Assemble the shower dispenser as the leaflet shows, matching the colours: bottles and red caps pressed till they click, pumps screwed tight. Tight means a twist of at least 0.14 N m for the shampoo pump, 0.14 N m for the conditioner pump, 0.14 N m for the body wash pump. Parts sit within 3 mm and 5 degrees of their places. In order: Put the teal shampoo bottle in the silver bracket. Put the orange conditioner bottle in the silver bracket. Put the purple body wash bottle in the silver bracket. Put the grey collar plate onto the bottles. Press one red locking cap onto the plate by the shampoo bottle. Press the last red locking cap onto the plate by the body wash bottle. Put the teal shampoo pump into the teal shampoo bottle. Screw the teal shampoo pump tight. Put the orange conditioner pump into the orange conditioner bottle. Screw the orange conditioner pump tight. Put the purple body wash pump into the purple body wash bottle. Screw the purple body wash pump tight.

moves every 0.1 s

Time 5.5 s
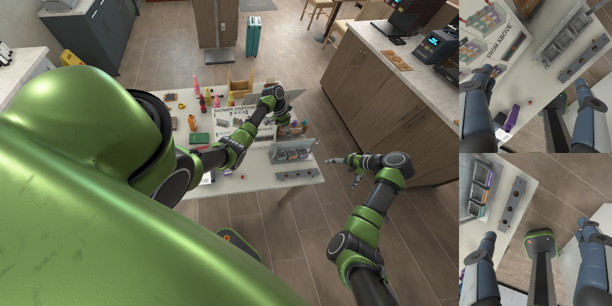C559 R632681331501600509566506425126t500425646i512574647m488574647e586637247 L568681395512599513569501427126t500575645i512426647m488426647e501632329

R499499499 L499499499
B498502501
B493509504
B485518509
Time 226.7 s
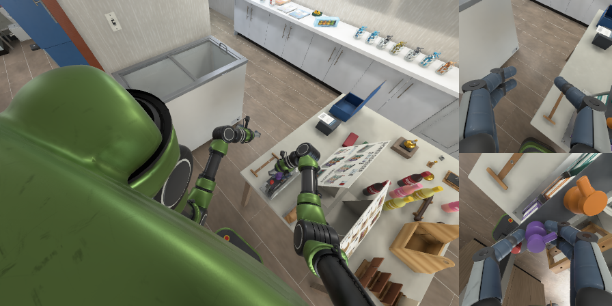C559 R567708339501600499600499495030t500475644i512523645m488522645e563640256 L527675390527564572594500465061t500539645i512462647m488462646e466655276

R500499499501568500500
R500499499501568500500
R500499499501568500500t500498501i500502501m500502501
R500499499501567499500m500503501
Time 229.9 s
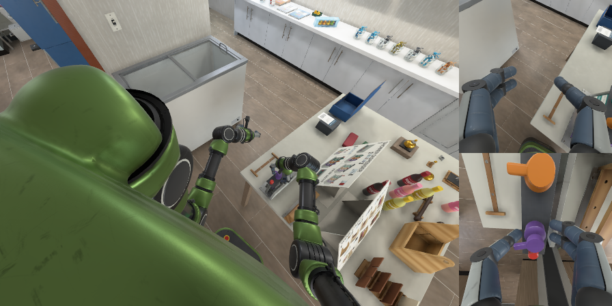C559 R567708339500600498567499426044t500469645i512530647m488530646e559647243 L527675390527564572594500465061t500539645i512462647m488462646e466655276

R500499500502565499500i500493500m500494501
R500499500502549499500t500505500i500495500m500494500
R500499500502528499500t500505500i500495500m500495500
Rt500505500i500495500m500494500
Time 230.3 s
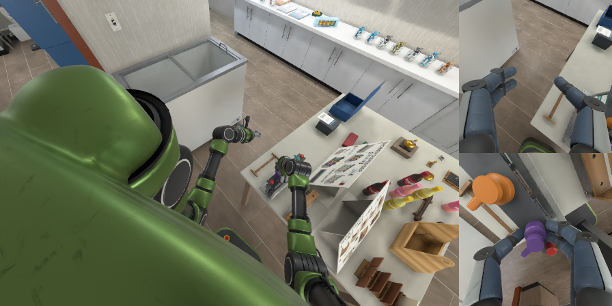C559 R567708340499600500511500401032t500475645i512524647m488524647e556650237 L527675390527564572594500465061t500539645i512462647m488462646e467655276

R500499499500502499500t500505499i500496499m500496499
R501499499500484499500t500514495i500490497m500490497
R500499498500463499500
R500499498500445500500t500514495i500489497m500491497
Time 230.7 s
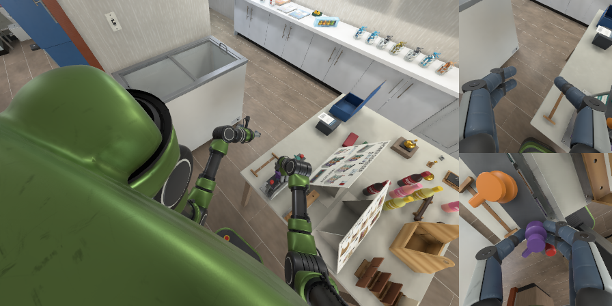C559 R567708340500600499525499403024t500478645i512520646m488519646e556649237 L527675390527564572594500465061t500539645i512462647m488462646e466655276

R500499498500436501500t500514495i500489497m500491497
R500498498500432501500
R500498498501431501500
R500498498501431501500i500490497
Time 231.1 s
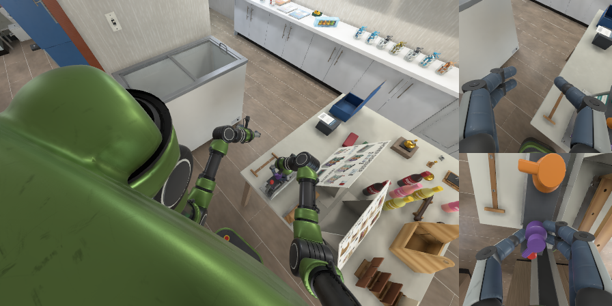C559 R567708339502600500586498449023t500479645i512520646m488519646e561645247 L527675390527564572594500465061t500539645i512462647m488462646e466655276

R500498498500431502500
R500498498499431501500
R500498498499431501500
R500498498499445501500
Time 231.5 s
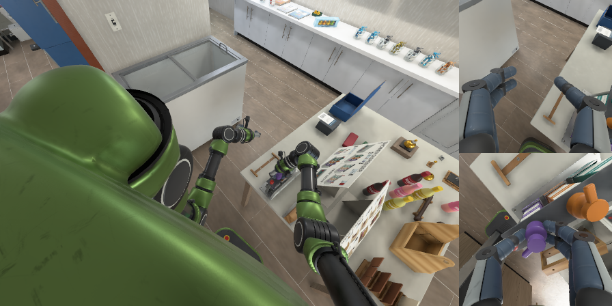C559 R567708339501600501596499529023t500479645i512520646m488519646e564636261 L527675390527564572594500465061t500539645i512462647m488462646e466655276

R500498498499468501500
R500498498499487501500
hold
R499498498
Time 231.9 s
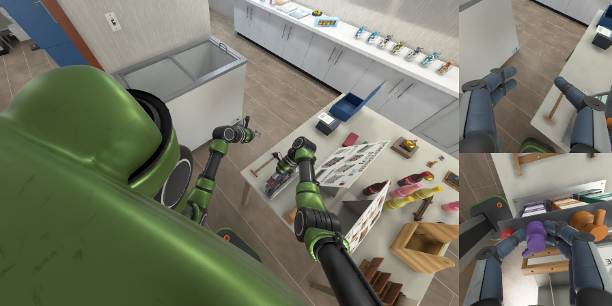C559 R567708339500600500584500555023t500479645i512520646m488519646e564632266 L527675390527564572594500465061t500539645i512462647m488462646e466655276

hold
Rt500512496
Rt500509498i500493498m500494499
Rt500502499i500498499m500498499
R500498498500501500500t500499500i500501500m500501500
Rt500498500i500502500m500502500
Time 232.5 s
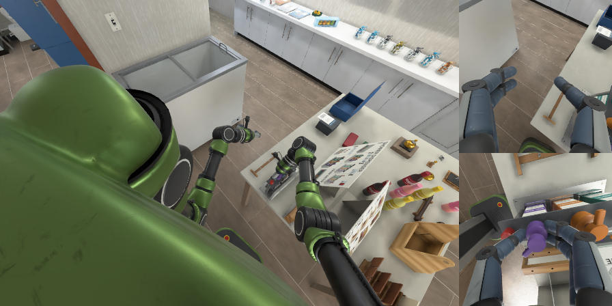C559 R567708339500600500584500554027t500478645i512522646m488521646e564632266 L527675390527564572594500465061t500539645i512462647m488462646e466655276

R500499498500505500500t500500499i500499500m500500499
R500499499500524500500t500499500i500501500m500501500
R500500499500546500500t500497500i500503500m500503500
R500499499501561500500m500503500
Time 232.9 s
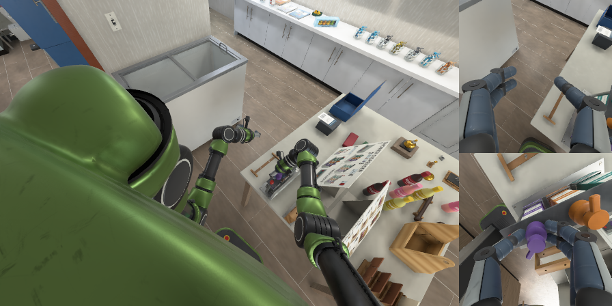C559 R567708339501600499597500523031t500476645i512524647m488523646e564635262 L527675390527564572594500465061t500539645i512462647m488462646e466655276

R500499498501567500500t500497500
R500499498501568500500i500502500m500502500
R500499498501568500500
R500499499501568500500m500502501
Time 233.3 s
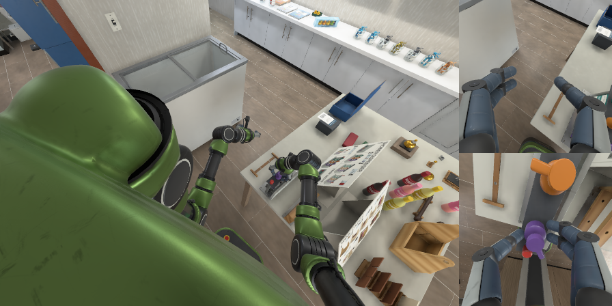C559 R567708339501600499583499445035t500473645i512526647m488525646e561644248 L527674390527564572594500465061t500539645i512462647m488462646e466655276

R500500500501567500500i500499500m500501501
R500500500501566500500t500503500i500496499m500497500
R500499500501562499500t500503501i500496500m500496500
R499499500502544499500t500504501i500495500m500495500
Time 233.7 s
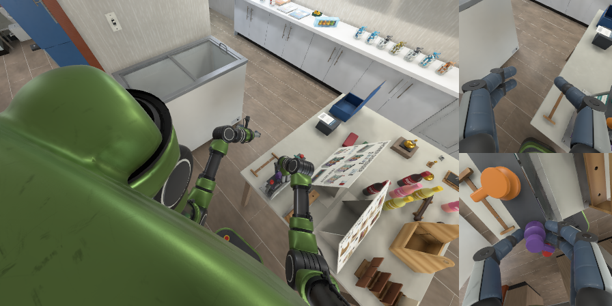C559 R567707340500600499520499402031t500475645i512523646m488523647e557649238 L527675390527564572594500465061t500539645i512462647m488462646e466655276

Rt500499500i500501500m500499500
Rt500509497i500493498m500493498
R501499499500497499500t500517494i500488496m500487496
R500499498500478500500t500524491i500482494m500482494
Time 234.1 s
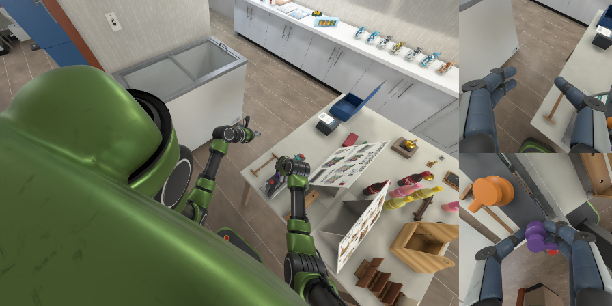C559 R567708340500600500512500401024t500479644i512520646m488519646e555650237 L527675390527564572594500465061t500539645i512462647m488462646e466655276

R500499498500458500500t500522491i500483494
R500499498500442500500t500520492i500484495
R500498498500435500500t500519493i500486496m500487496
R500498498500432501500t500517493i500487496m500488496
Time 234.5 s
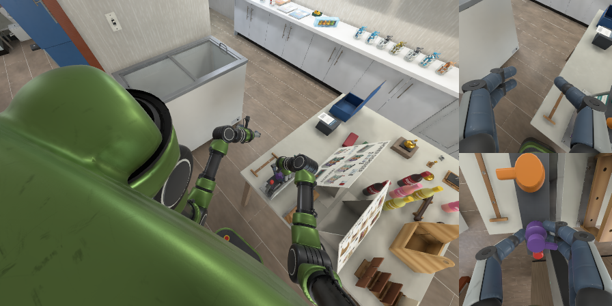C559 R567708340501600499571498429023t500479644i512519646m488518646e559648242 L527675390527564572594500465061t500539645i512462647m488462646e466655276

R500498498500432502500t500516494i500488496m500489496
R500498498500432502500t500515494i500488496
R500498498500432502500t500514495i500489496m500490497
R500498498500432501500
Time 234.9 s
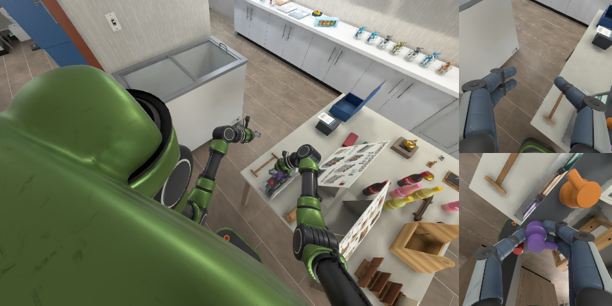C559 R567708339501600500600499503023t500479644i512519646m488518646e563640255 L527675390527564572594500465061t500539645i512462647m488462646e466655276

R500498498500434501500t500511497i500491498m500492498
R500498498499453501500t500504499i500497499m500497499
R500498498499475501500t500499500i500501500m500501500
Rt500498500i500502500m500502500
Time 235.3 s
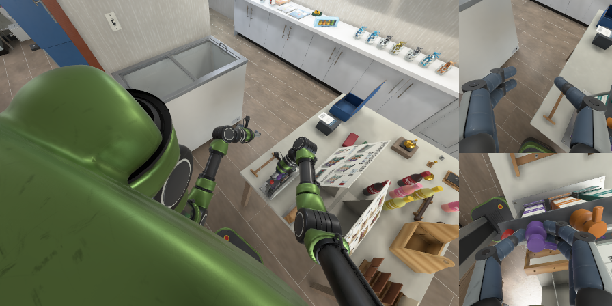C559 R567707339500600500586500551026t500477645i512521646m488520646e564633265 L527675390527564572594500465061t500539645i512462647m488462646e466655276

R499499498500500500500t500501500i500499500m500500499
R499499498500519500500t500500499i500501500m500501500
R500499498500541500500t500497500i500503500m500503500
R500499498500559500500m500503500
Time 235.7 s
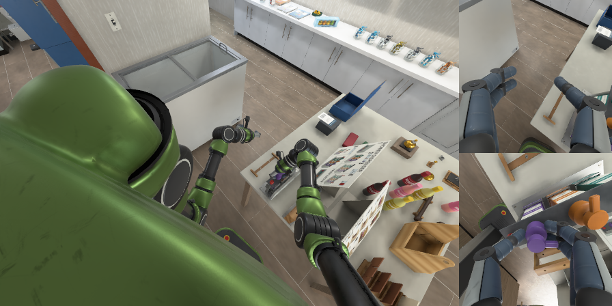C559 R567707339501600500597499525030t500475645i512523646m488522646e564635262 L527675390527564572594500465061t500539645i512462647m488462646e466655276

R500499498500565500500t500497500i500503500
R499499499500567501500t500499500i500502500m500503500
R500499499501567501500i500502500
R500499499501567500500t500499500
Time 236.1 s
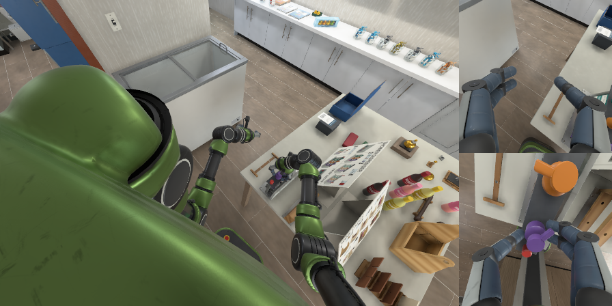C559 R567707340500600499585499447034t500474645i512525646m488525646e561644249 L527675390527564572594500465061t500539645i512462647m488462646e466655276

R500500499501567499500t500500501i500500501
R499500499501566499500t500502500i500497500m500498500
R500499499502564499500t500501501i500498500m500499501
R500499500502547499500t500504501i500494500m500496501
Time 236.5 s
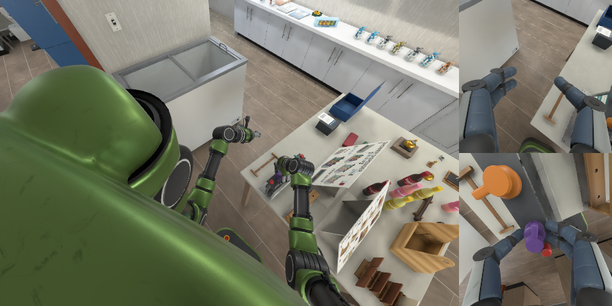C559 R567707339500600499522499403033t500474645i512524647m488524647e557649238 L527675390527564572594500465061t500539645i512462647m488462646e466655276

R500499500502526499500t500499500m500496500
Rt500503499i500498499m500498499
R500499499500500500500t500512496i500492497m500491497
R500499499500482500500t500519494i500487496m500487496
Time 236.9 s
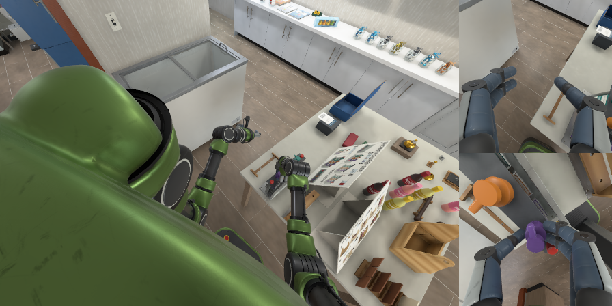C559 R567707340500600500510500400025t500478645i512520646m488520646e555650236 L527675390527564572594500465061t500539645i512462647m488462646e466655276

R500499498500461500500t500518494i500487496m500487496
R500499498500444500500i500486496
R500499498500436500500t500517493
R500498498500433501500t500518493m500488496
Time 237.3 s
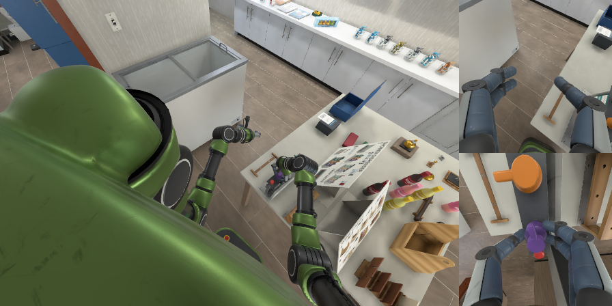C559 R567707340501600499568499427023t500478644i512519646m488519645e559648241 L527675390527564572594500465061t500539645i512462647m488462646e466655276

R499498498500432501500m500489496
R500498498500432502500t500516494
R500498498500432501500
R500498497500433501500t500515495i500488496m500490497
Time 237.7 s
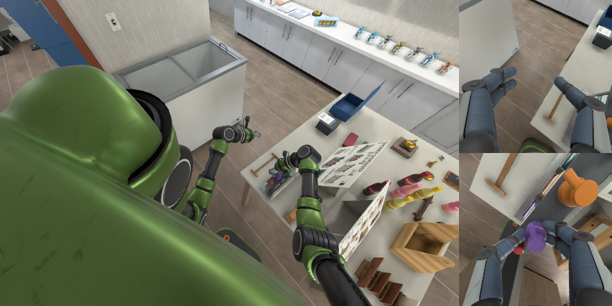C559 R567707339501600501600499500023t500479644i512519646m488519646e563641254 L527675390527564572594500465061t500539645i512462647m488462646e466655276

R500498497499433501500
R499498497499449501500
R499498498499471501500t500514495
Rt500513496i500489496m500491497
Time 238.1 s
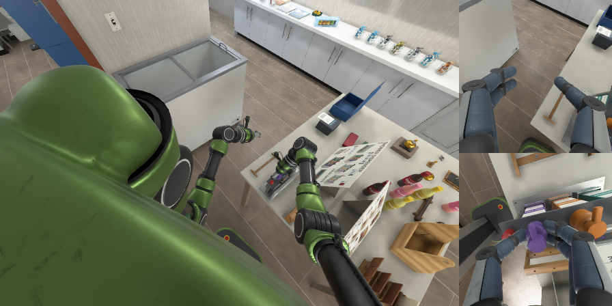C559 R567707339500600501585500552023t500479644i512519646m488519646e564633265 L527675390527564572594500465061t500539645i512462647m488462646e466655276

Rt500508497i500492497m500494498
hold
Rt500509498m500493498
R500498498i500490497m500492498
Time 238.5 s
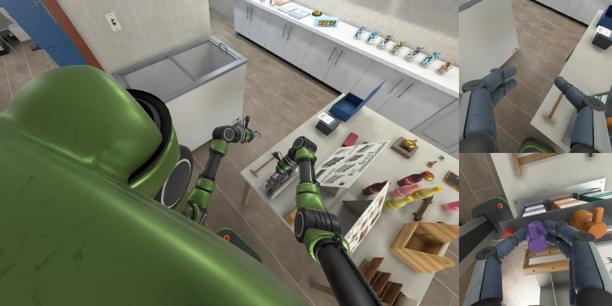C559 R567707339500600500585500553024t500479644i512520646m488520646e564632266 L527675390527564572594500465061t500539645i512462647m488462646e466655276

R500496498t500513496i500487496m500489497
R500495498t500510497i500490497m500491498
R500494498t500509497m500492498
Ri500491497
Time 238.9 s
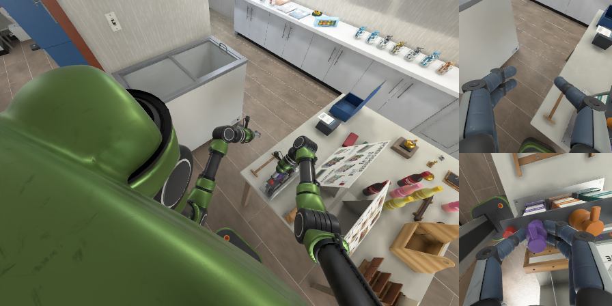C559 R567706339500600500585500553024t500479645i512520646m488520646e564633265 L527675390527564572594500465061t500539645i512462647m488462646e466655276

Rt500508498i500492498m500493498
Rm500494498
Rt500507498
R500499499i500493498
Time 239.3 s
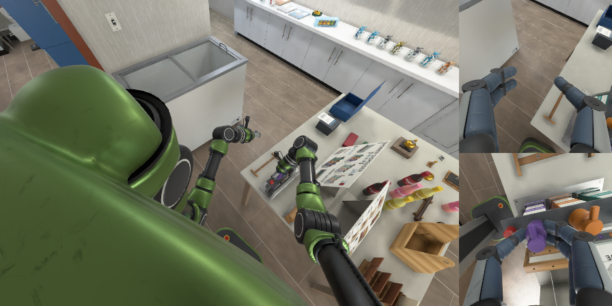C559 R567705339500600500585500553024t500478645i512520646m488520646e564633265 L527675390527564572594500465061t500539645i512462647m488462646e466655276

Rt500507498m500495498
R500500499
R500502498500501500500
R500504498
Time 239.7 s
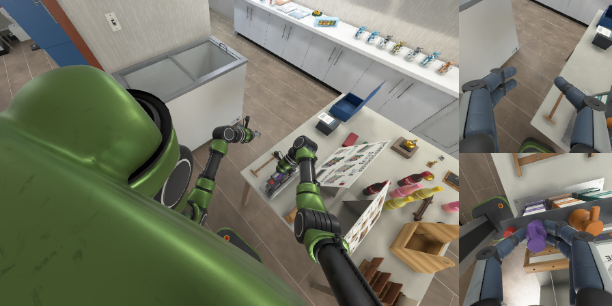C559 R567706339500600500585500552025t500478645i512520646m488520646e564633265 L527675390527564572594500465061t500539645i512462647m488462646e466655276

R500506498500502500500
hold
R500502498m500494499
Rt500509497i500491497m500493498
Rt500511497i500490497m500491498
R500500498500505500500t500511496m500491497
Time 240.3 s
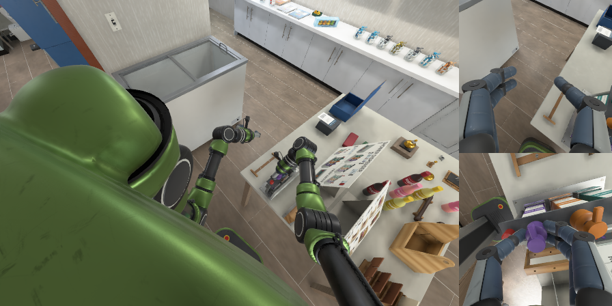C559 R567707339500600500586500551024t500479645i512520646m488520646e564632265 L527675390527564572594500465061t500539645i512462647m488462646e466655276

R500500498500512500500
R500500498500518500500
R500500498500521500500
R500500498500527500500
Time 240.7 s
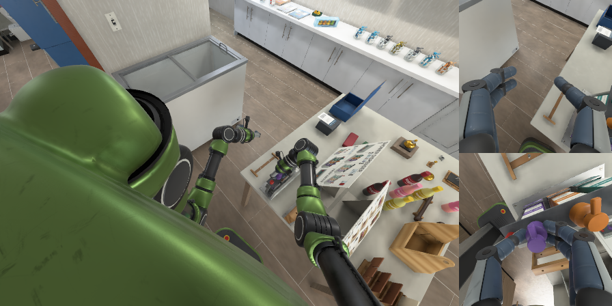C559 R567707339500600500594500535024t500479645i512520646m488520646e564635262 L527675390527564572594500465061t500539645i512462647m488462646e466655276

R500500498500535500500t500511496i500489496m500490497
R500500498500544500500
R500500498500552500500
R500500498501558500500t500513496
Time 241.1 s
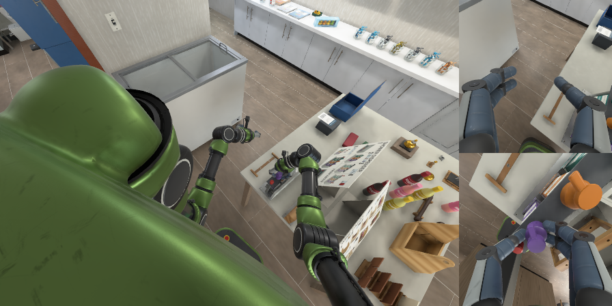C559 R567707339501600499599499487024t500479645i512519646m488519646e563641254 L527675390527564572594500465061t500539645i512462647m488462646e466655276

R500500498501562500500i500489497m500490497
R500500498501564500500
R500500498501564500500
R500500498501563500500
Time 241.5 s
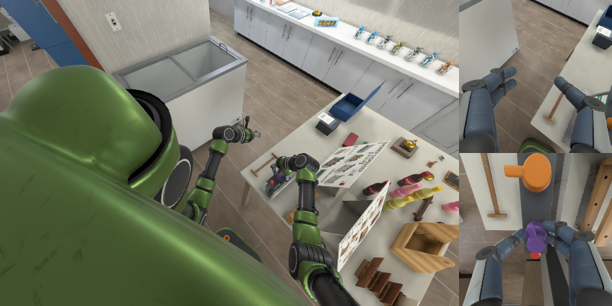C559 R567707339500600499563499422024t500478645i512519646m488519646e559647242 L527675390527564572594500465061t500539645i512462647m488462646e466655276

R500500498501562500500i500490497m500491497
R500499499501547500500t500513496i500491497m500492497
R500499499502527499500t500512496
hold
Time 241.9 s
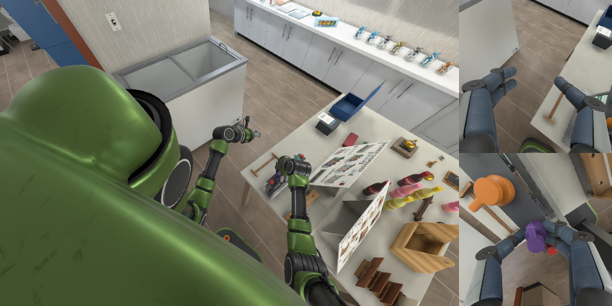C559 R567707340499600500509500400024t500478645i512519646m488519646e556650237 L527675390527564572594500465061t500539645i512462647m488462646e466655276

hold
Rm500493498
R500499499500500500500t500509497i500494498m500495498
Rt500504499i500497499m500497499
Rt500499500i500501500m500501500
R500499498t500498500i500501500m500501500
R500499498500499500500t500497500i500503500m500503500
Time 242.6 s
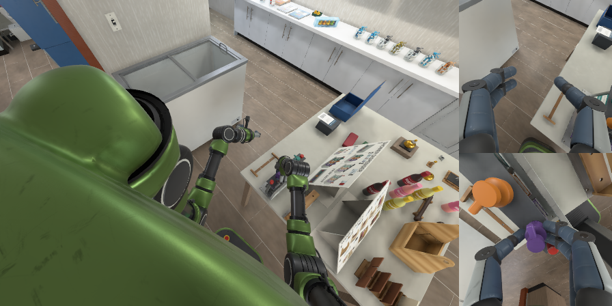C559 R567707340500600500507500400027t500476645i512520646m488520646e555650236 L527675390527564572594500465061t500539645i512462647m488462646e466655276

R500499498500485500500t500496500i500504500m500504500
R500499498500464500500
R500499499500446500500
R500499499500437501500i500503500m500502500
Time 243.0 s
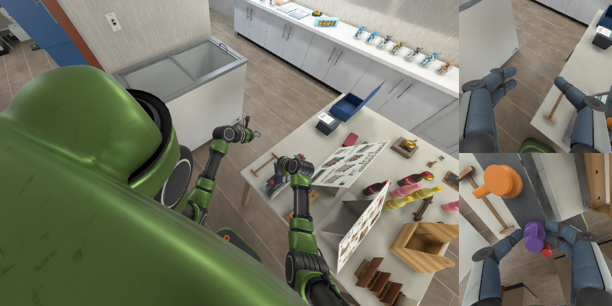C558 R567707339501600499540499408034t500473645i512524646m488524646e557649239 L527675390527564572594500465061t500539645i512462647m488462646e466655276

R500499500500434501500m500502500
R500498499501432501500
R500498499501432501500m500502500
R499498498500432501500m500501500
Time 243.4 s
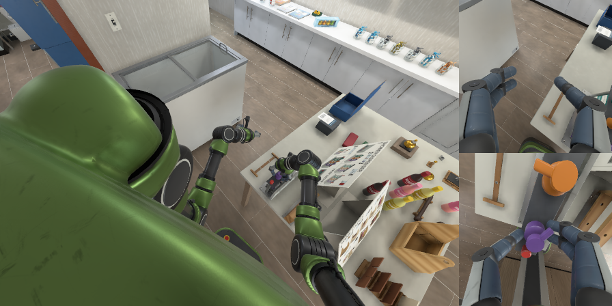C559 R567708339501600501594499466036t500472645i512526646m488526646e562644249 L527675390527564572594500465061t500539645i512462647m488462646e466655276

R499499498499433501500t500502500i500499500m500499500
R499498498499433501500t500507498i500494499m500495499
R499498498499447501500t500504500i500496500m500496500
R499498498499468500500t500504501i500496501m500497501
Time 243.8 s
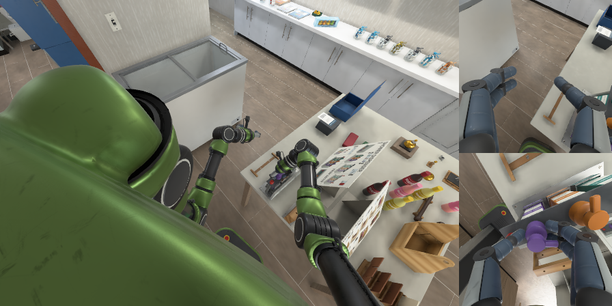C559 R567707339500600501591500542029t500477644i512523646m488523646e564634263 L527675390527564572594500465061t500539645i512462647m488462646e466655276

Rt500502501i500497501m500497501
Rt500501500i500499500m500500501
R501499498500514500500t500514495i500488496m500489497
R501500499500537500500t500523489i500481492m500482493
